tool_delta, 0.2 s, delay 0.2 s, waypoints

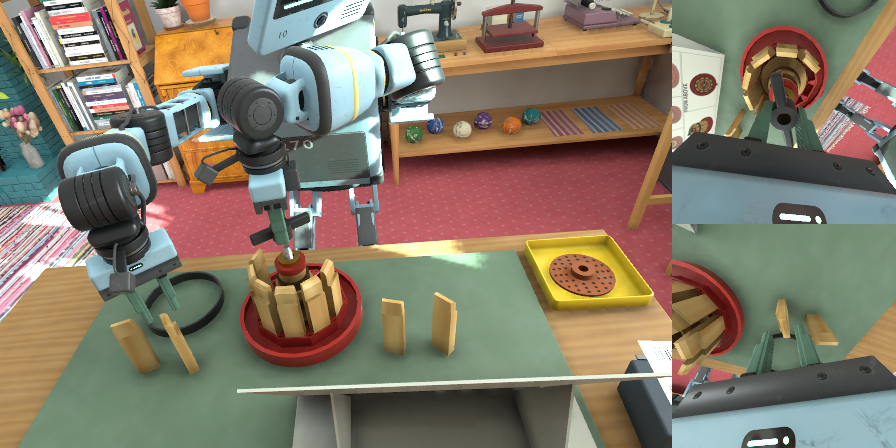R -332 475 451, 0 100 1, -83 0 -55, 30. L -138 417 548, 0 100 0, -14 0 99, 31. Base. Camera 644, -7 60 79, 99 12 0

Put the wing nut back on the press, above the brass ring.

R500500500499501500500 L499500523500500500469 B500500500
